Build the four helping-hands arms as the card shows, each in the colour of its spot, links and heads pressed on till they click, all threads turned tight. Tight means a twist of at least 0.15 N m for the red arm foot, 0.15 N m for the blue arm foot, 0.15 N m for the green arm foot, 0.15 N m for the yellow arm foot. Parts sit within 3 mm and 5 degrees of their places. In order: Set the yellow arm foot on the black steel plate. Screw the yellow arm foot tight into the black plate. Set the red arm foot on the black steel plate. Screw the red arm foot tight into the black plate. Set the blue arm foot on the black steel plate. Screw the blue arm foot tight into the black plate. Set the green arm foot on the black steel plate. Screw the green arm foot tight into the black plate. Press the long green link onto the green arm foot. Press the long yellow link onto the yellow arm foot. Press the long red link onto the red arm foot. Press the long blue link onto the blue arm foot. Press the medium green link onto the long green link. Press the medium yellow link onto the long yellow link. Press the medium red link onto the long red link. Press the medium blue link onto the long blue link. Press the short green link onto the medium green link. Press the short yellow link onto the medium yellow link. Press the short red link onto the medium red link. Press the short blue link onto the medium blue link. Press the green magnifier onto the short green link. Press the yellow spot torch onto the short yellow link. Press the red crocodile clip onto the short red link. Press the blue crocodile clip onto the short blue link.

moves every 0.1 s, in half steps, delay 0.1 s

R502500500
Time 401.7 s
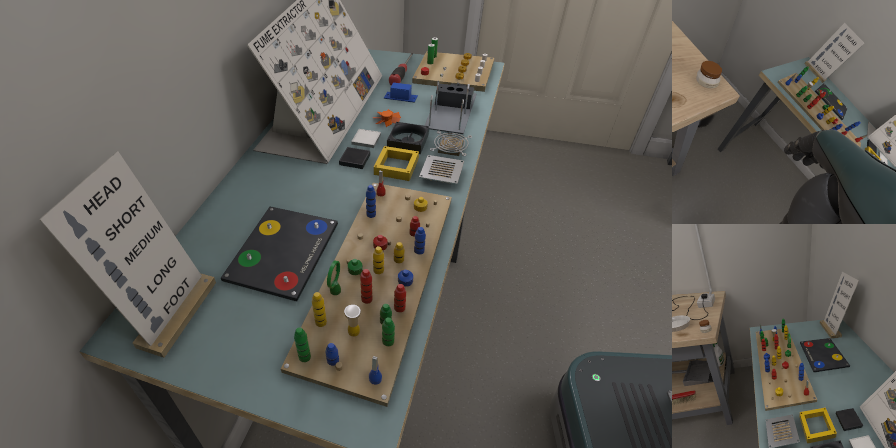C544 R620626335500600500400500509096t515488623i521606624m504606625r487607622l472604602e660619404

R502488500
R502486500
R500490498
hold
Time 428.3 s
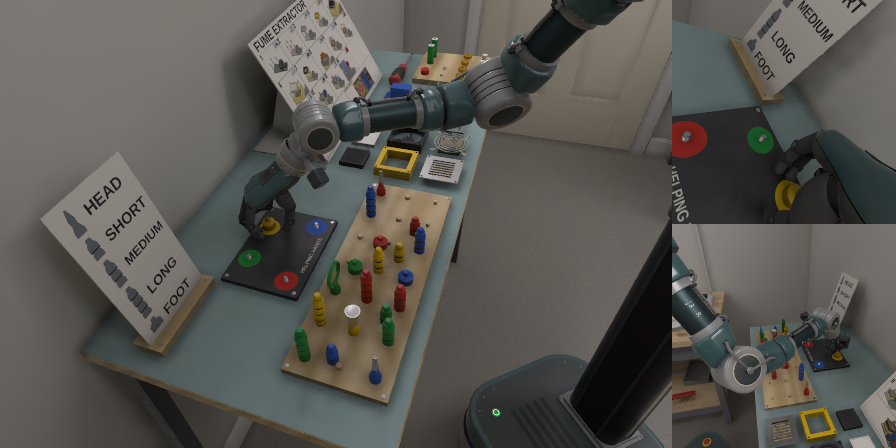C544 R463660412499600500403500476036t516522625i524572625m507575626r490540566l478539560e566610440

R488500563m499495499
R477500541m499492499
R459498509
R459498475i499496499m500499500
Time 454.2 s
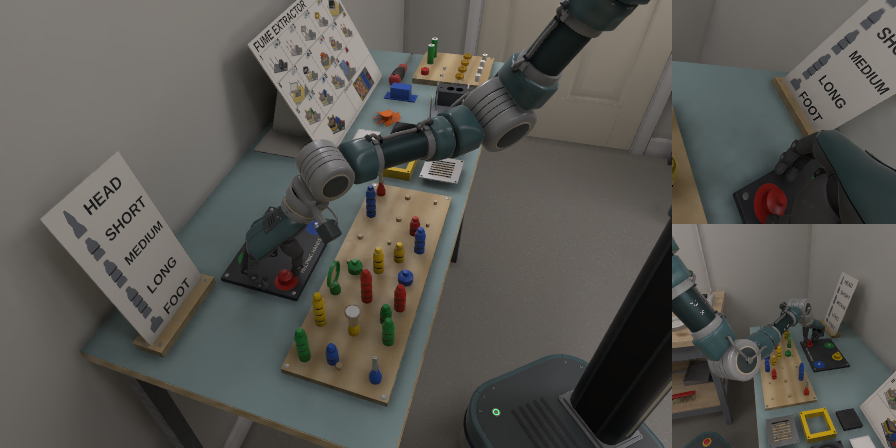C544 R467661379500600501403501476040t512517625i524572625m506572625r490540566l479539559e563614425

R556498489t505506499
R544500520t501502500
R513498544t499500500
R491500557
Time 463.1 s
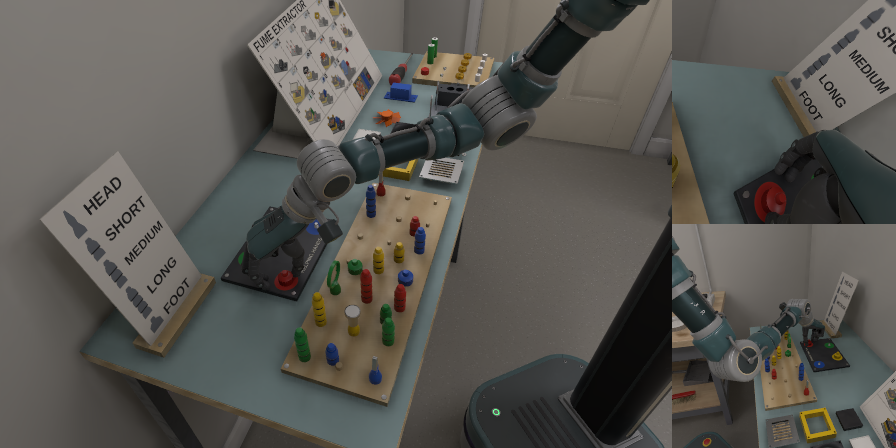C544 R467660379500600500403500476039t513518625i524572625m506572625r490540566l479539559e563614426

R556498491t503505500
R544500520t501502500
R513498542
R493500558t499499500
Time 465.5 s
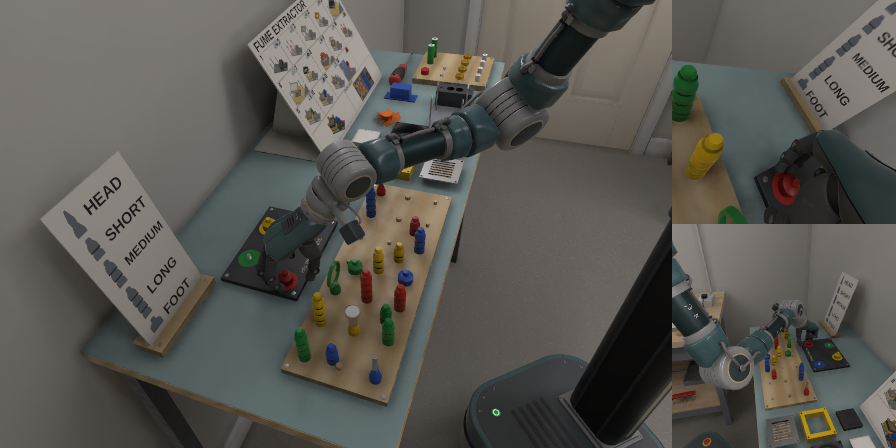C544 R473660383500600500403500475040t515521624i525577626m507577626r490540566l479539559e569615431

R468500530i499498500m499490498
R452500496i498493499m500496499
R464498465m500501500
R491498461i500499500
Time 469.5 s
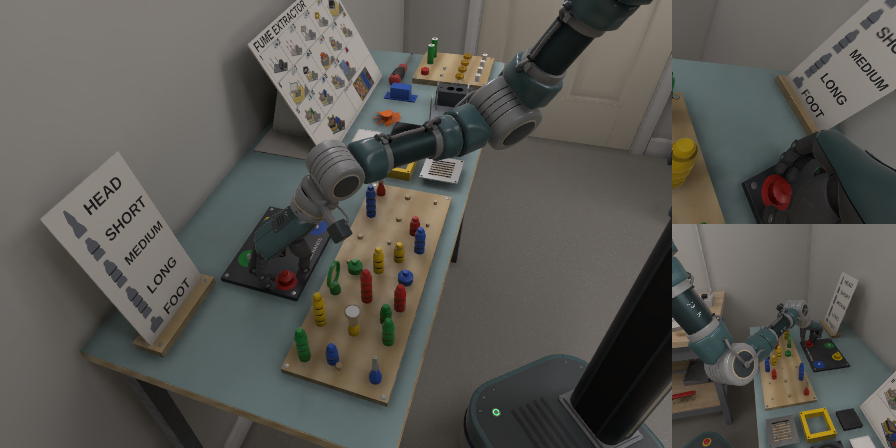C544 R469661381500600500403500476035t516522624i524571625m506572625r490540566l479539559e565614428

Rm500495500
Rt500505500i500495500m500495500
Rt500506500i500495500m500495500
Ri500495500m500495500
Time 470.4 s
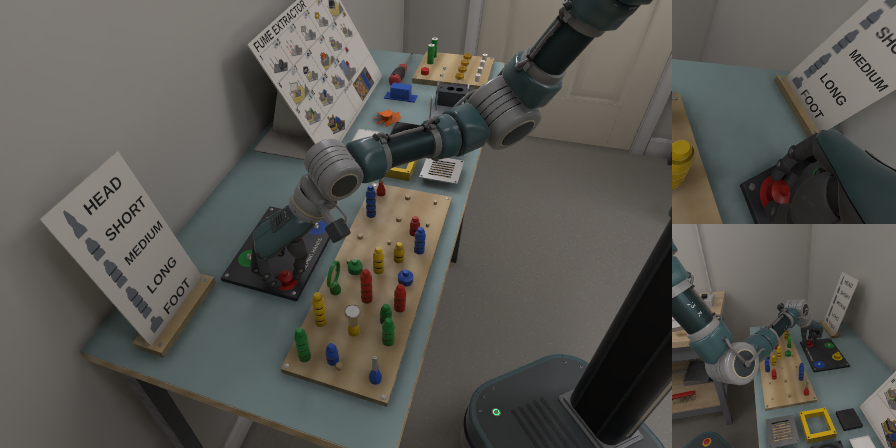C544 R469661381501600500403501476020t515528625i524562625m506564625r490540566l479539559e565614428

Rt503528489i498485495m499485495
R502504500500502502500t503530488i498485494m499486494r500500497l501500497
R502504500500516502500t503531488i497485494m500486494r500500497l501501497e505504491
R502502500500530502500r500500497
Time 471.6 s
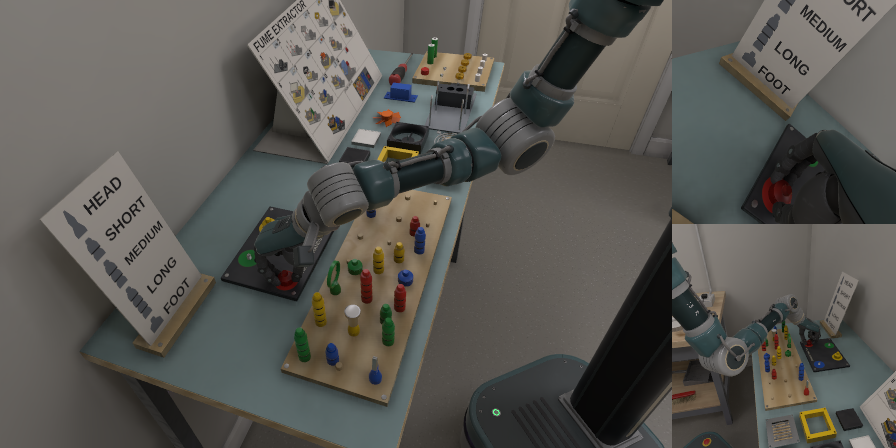C544 R469661381500600499406500534015t508530624i524558625m507563626r490541557l478541551e565617414

R501502504502544500500e473490489
R501502504502544500500t517531488m497483492r500502499e474490485
R501502506500544500500e470488486
R501502506500544500500e470488482
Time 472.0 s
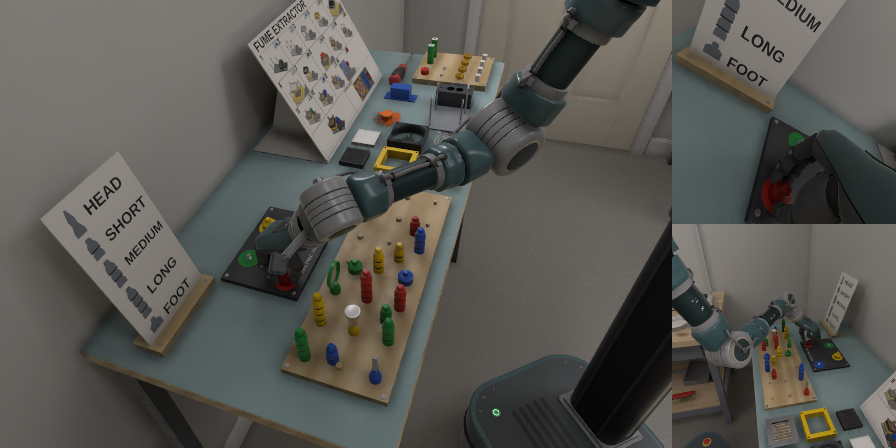C544 R469661381500600500419500559015t508530624i525557625m505563626r490543556l478542551e560615412

R501502506500544500500t519531487e466484486
R501502508502542500500e465482491
R503502508502528500500e474488497
R503502508502514500500t520531487
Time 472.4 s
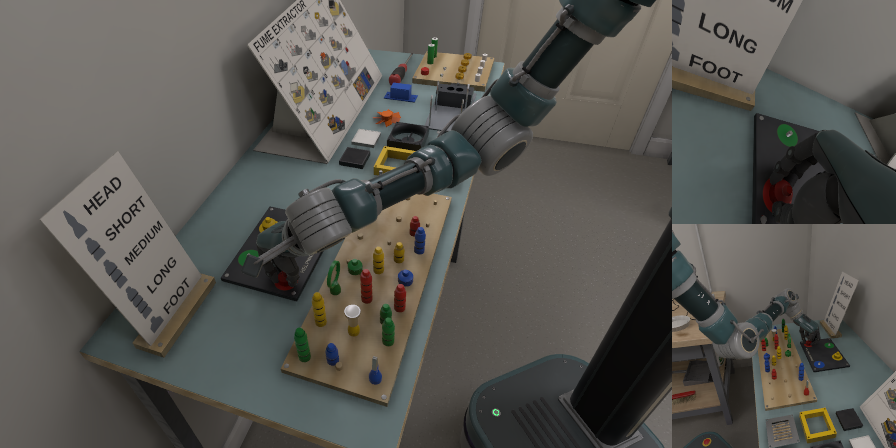C544 R468661381500600500436500577014t509530624i525556625m504563625r490543556l478542551e555612410

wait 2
R503502506t511516496i498495498m501491497
R503502504t499500500i499500500m500499500
Rt500499500i500501500m500501500
R503498504t500499500i500502500m499501500
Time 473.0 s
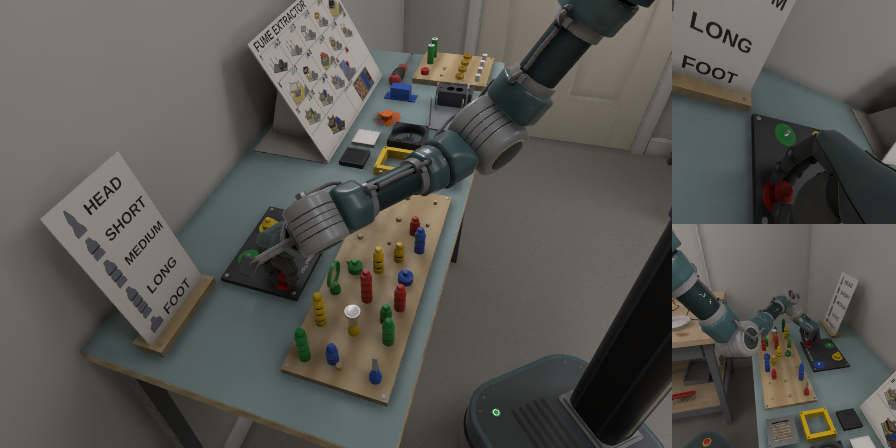C544 R468661381500600500437500578017t507528624i525556625m505564626r490543556l478542551e554612409

R506472503t501499500i500503500m499502500
R506440501t500499500i500502500m500503500
R510410497500496500500t503496500i500510500m501507500r500500503l500499503
R523406495500488500500t505500500i499506500m502502500r500499504
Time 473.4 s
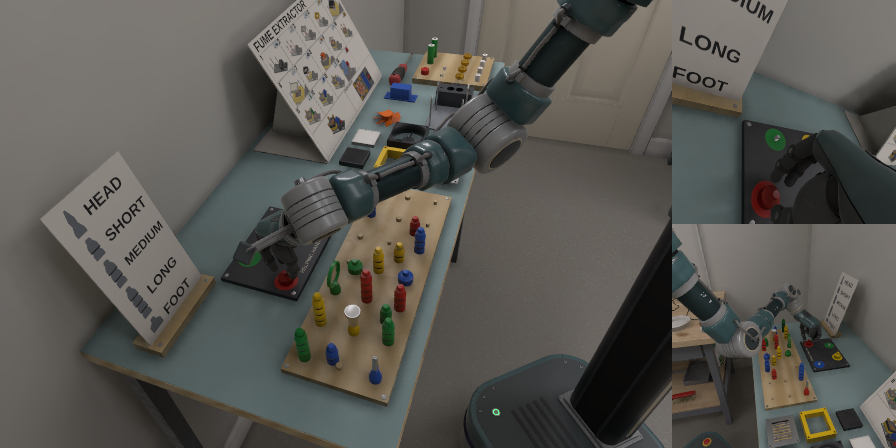C544 R469651382500600500437500578024t509525624i525562625m505568626r490543557l478541551e554612411

R553428495500470500500t505499500i499506500m501501500r500498507l501498506e524506549
R585458497500454500500t503501500i499502500e551514575
R607484496500442498500t502500500r499501503l500500503e569516591
R612494494500440498500m501500500r500500502l500500502e573510594
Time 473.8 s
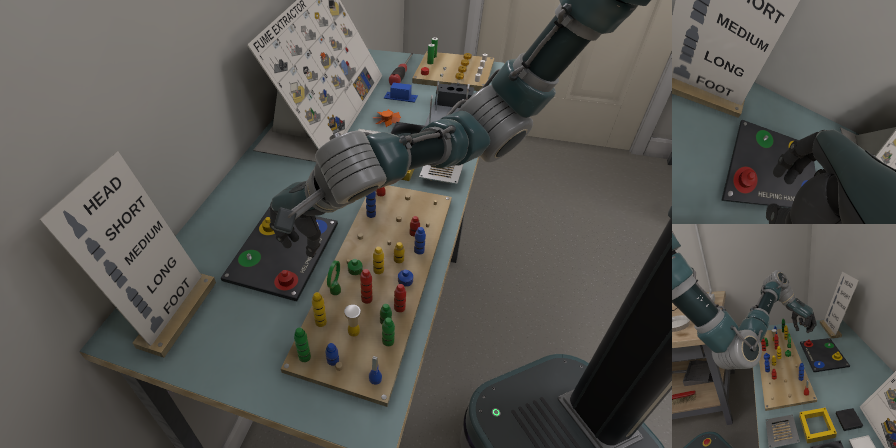C544 R484641381500600500418500557028t514525624i524568625m506569626r490541563l479540557e563614424

R610498494500438498500r500500502l500500502e571498596
R608498494500438500500r500499502e566486597
R608498494500438500500e562474599
R608500494500440498500r500499501e554464596
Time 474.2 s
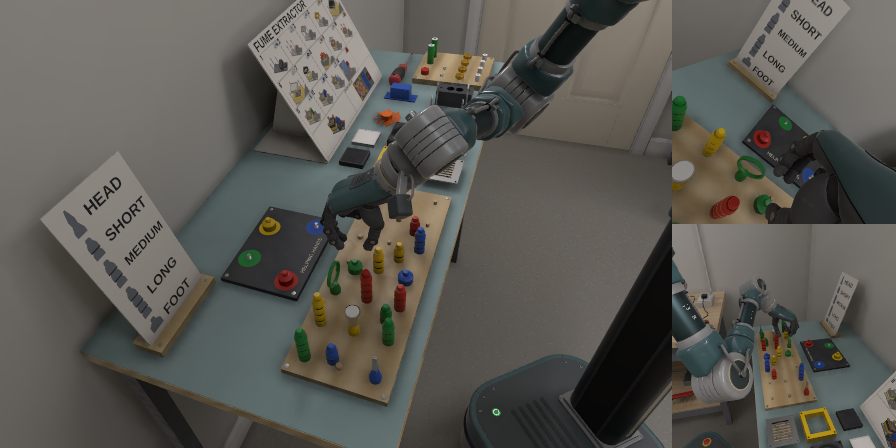C544 R505640381500600500402499518028t515525624i524568625m507569626r490541565l478539559e576612443

R598500494500446498500e543458586
R581500494500456498500
R549498496500474500500
R519498496498490500500
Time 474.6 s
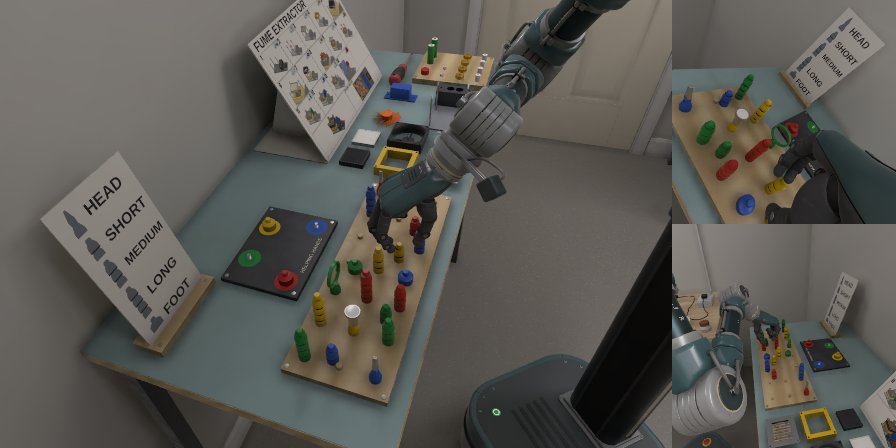C544 R521640380500600501401500487028t515525624i524568625m507569626r490540566l478539559e583605457

R502500498
hold
R500506498
R501528496
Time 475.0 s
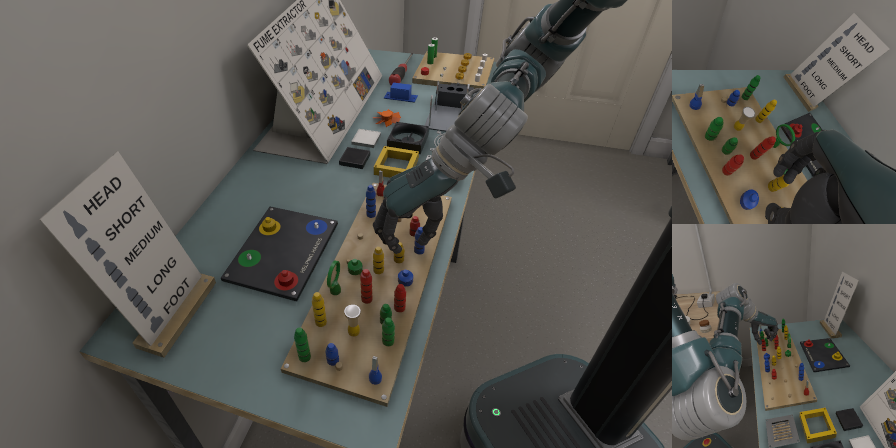C544 R521640380500600500401500486028t515525624i524568625m507569626r490540566l478539559e584605457

R499556494
R501576496502500500500
R500580498
R502568500
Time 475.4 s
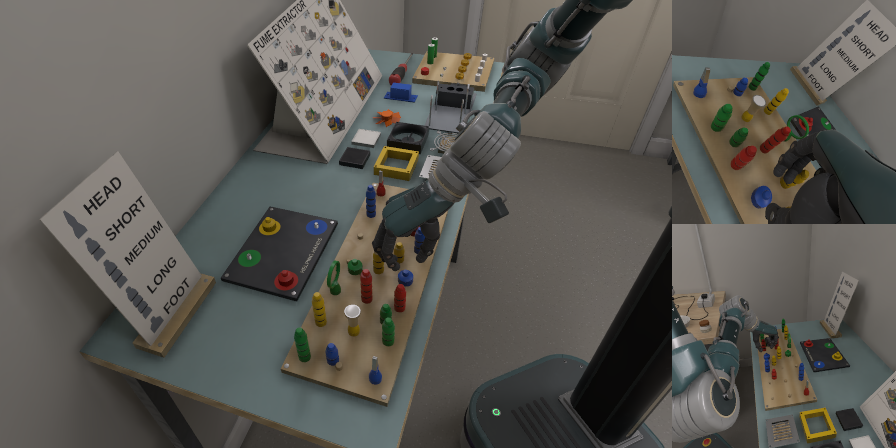C544 R521654379500600500401500486028t515525624i524568625m507569626r490540566l478539559e587607456

R502550500
R502526498
R502508498
hold
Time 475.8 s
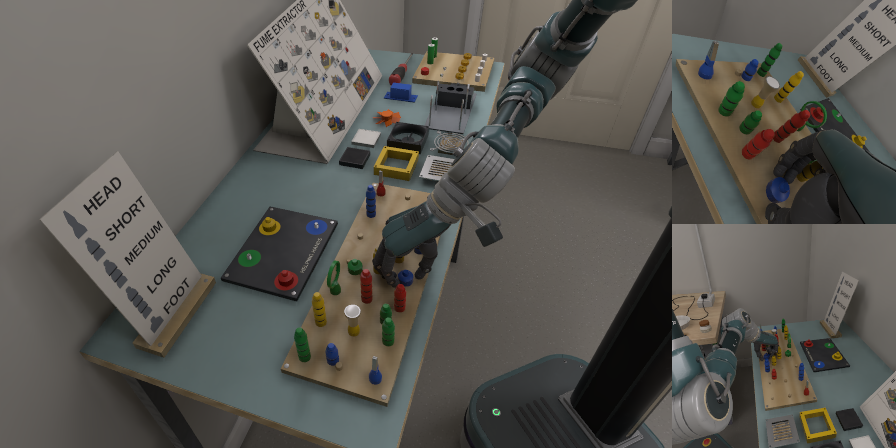C544 R521660379500600500401500486028t514525624i524568625m507569626r490540566l478539559e589608455

Rt501503500i500498500m500496499
Rt501505500i500496500m500494499
Ri500496500m500494500
Rt500505500i500496500m500495500
Rt500500499i500496500m500501500
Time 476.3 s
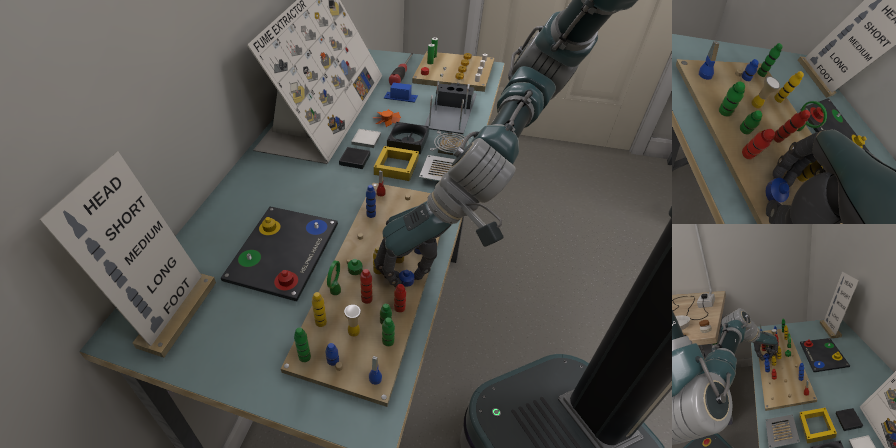C544 R521660379500600500401500486021t515528625i524564625m507564626r490540566l478539559e589607455

Rt500501499i499500500m500499499
Rt501508498i499498499m499496498r500500499
Rt501516496i499495498m499492497r500500497l500500497
Rl501500497
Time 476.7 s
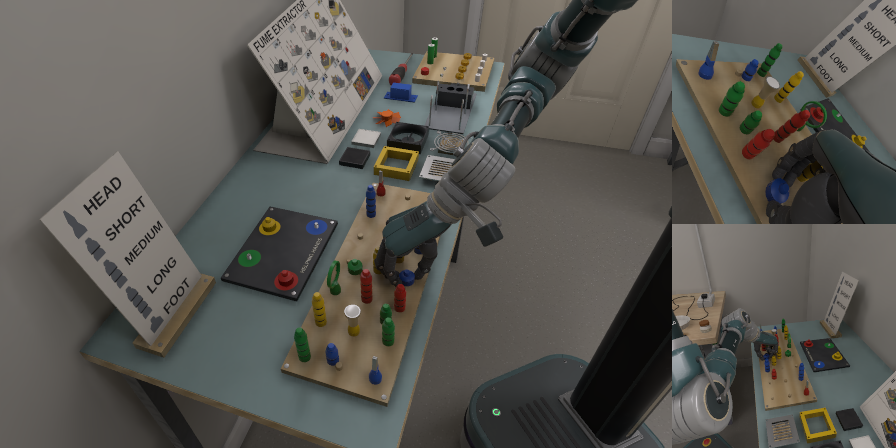C544 R521660379500600500401500486020t515529624i524564625m506563625r490540566l478539559e589608455

Rt501513497m500493498r500500497
Ri499494499r500500497l501501498
Ri499494498l500500498
Rt501513496i499493498r500500497l500500498
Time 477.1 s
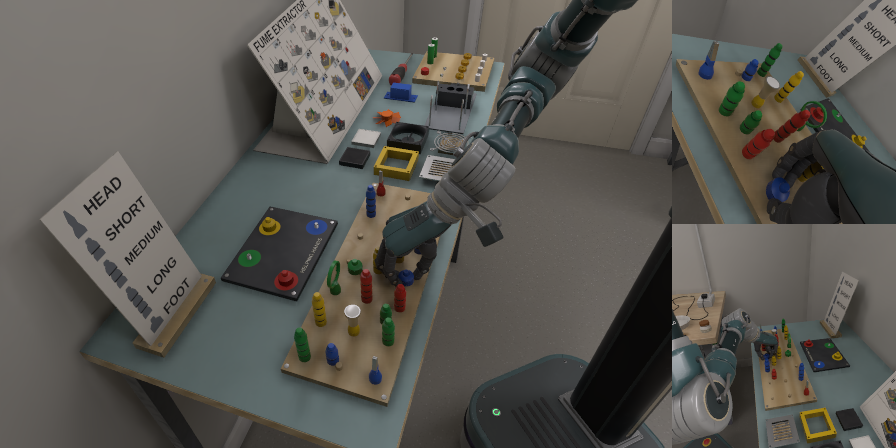C544 R521660379500600500401500486018t515530624i524563625m506563625r490540561l479540555e589608455

Rt501514496r500500497l500500498
Rm500492497l500501498
R500500498r500501498l500501498e491496505
Rr500501498l500501498
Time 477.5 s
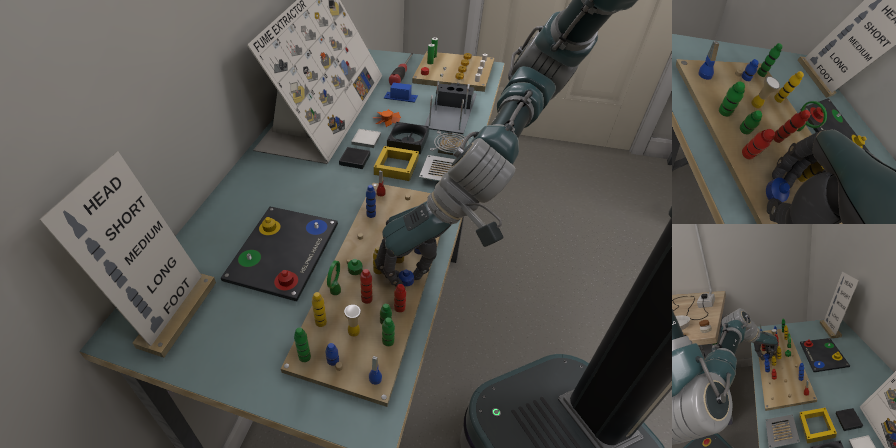C544 R521660379500600500401500486018t515530624i524563625m506563625r490540559l479540553e588607455

R500500498
hold
Rt501515496r499501499l500501499
hold
R502482498i498493498r500502499
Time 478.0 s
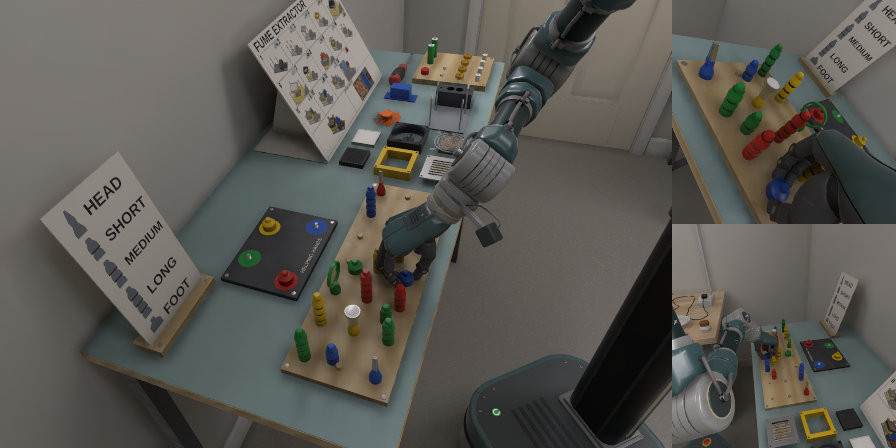C544 R521660379500600500401500486018t515530624i524563625m507563625r490541556l478542551e588607455

R502452498t501516495m499491496
R498420500500498500500
R493400505t501517495i499492498
R477416521500490500500
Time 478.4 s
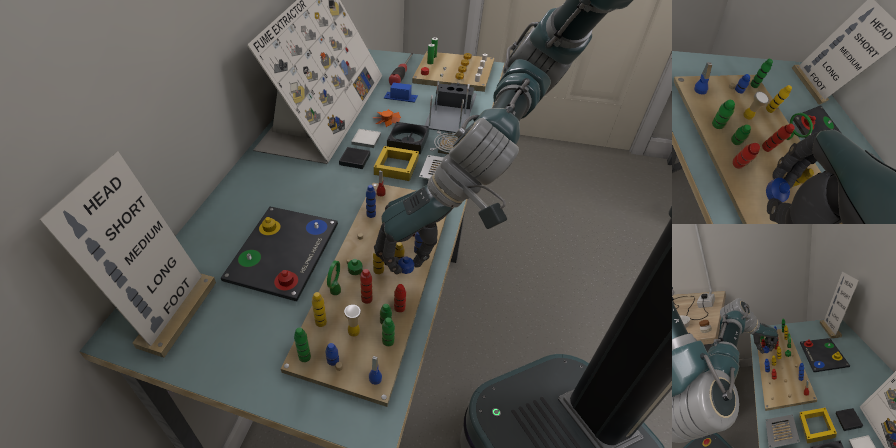C544 R520647380500600500401500486018t515530624i523563625m506562625r490543556l478542551e585606457

R450458546500478500500t501518494
R427500565500470500500i499492497
R418524572500468500500
R420532573500468500500
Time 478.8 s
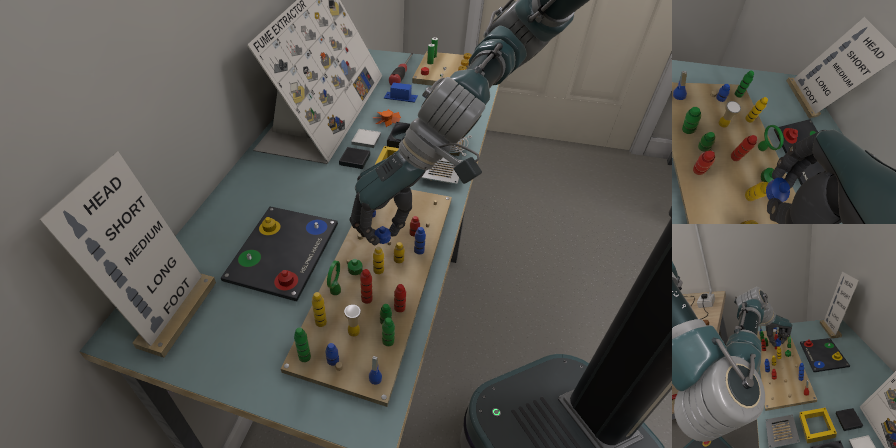C544 R507644391500600500405500468017t515530624i524563625m506562625r490543556l478542551e576593469

R422534571500468500500
R422534571500468500500
R420534573500468500500
R425532569500470500500
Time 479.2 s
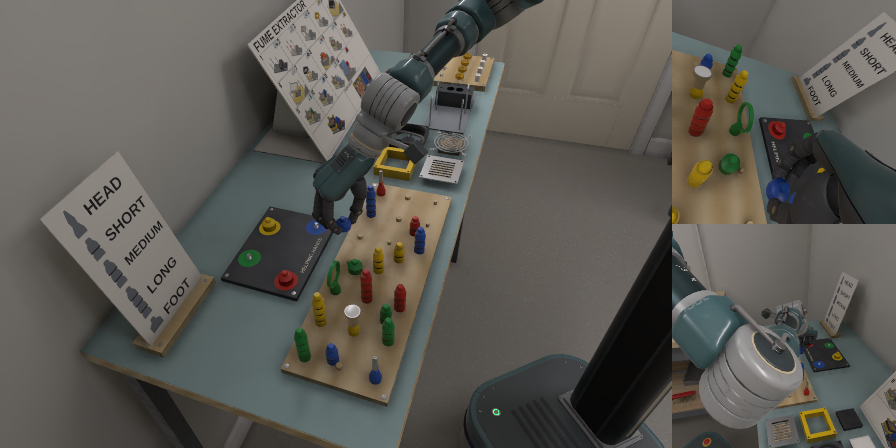C544 R491651406501600501415501447017t515530624i524563625m506562625r490543556l478542551e566579476

R434528562500474500500
R456518545500482502500
R479508522500490502500
hold
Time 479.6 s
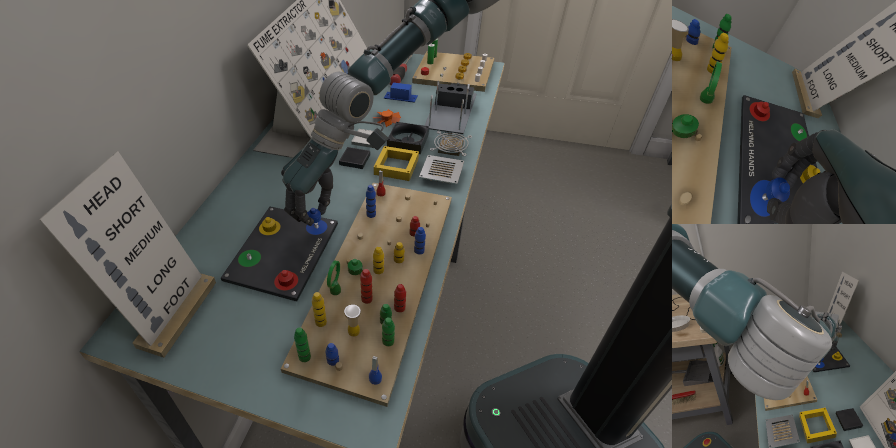C544 R480656415500600500423500436017t515530624i524563625m506562625r490543556l478542551e560574476

Rt500517495m500491496
R504498497
hold
hold
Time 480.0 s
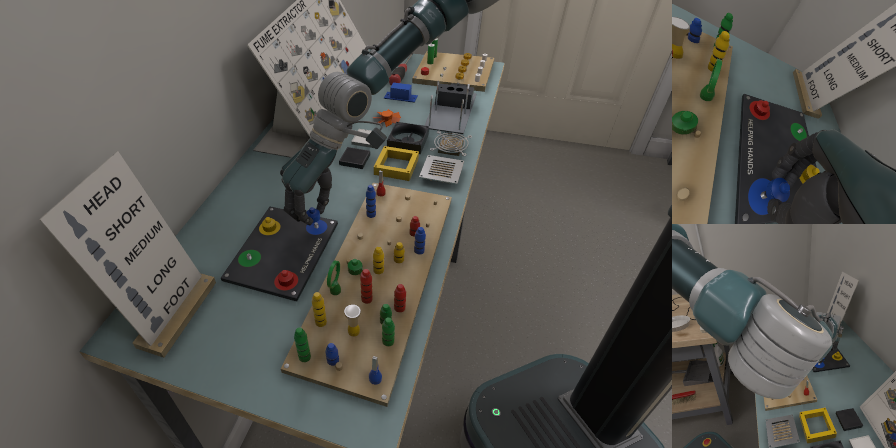C544 R480656415500600500423500436017t514530624i524563625m506562625r490543556l478542551e560574476

R504498497
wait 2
R504498499
hold
R504500499
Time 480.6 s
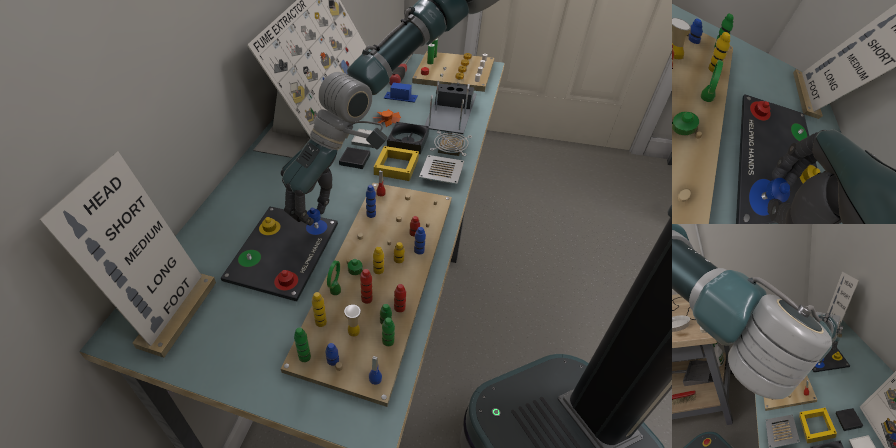C544 R481656415500600500423500436017t514530624i524563625m506562625r490543556l478542551e560574476

R506508499
R508518499
R508522499
R506520497500504500500
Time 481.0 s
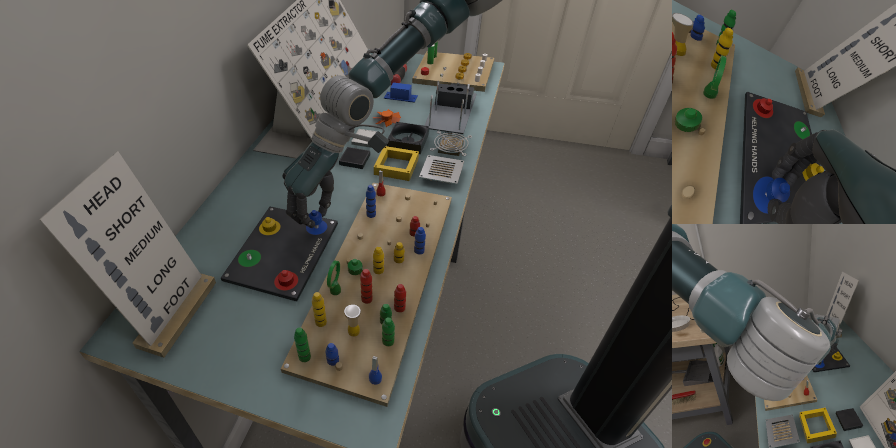C544 R482659415500600500423500436017t514530624i524563625m506562625r490543556l478542551e560576475

R504514497500524500500
R504508497500548500500
R504504497500562500500t503517495m500490496
R504502497500562502500
